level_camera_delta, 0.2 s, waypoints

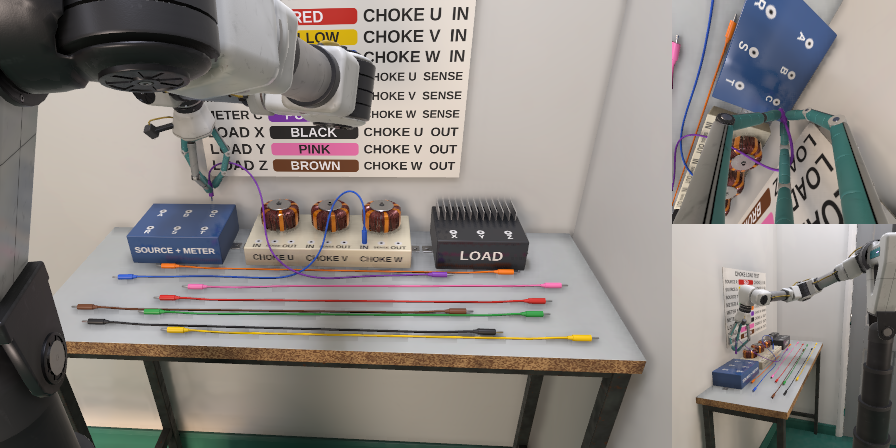R -292 479 1025, 0 96 27, 9 -27 96, 6, tips 0 -11 199, 8 5 198, -6 5 199. Base. Camera 616, -2 50 87, 100 3 0

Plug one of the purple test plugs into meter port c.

R499510501501499500494t500511496i486492494m515491493 B500500500
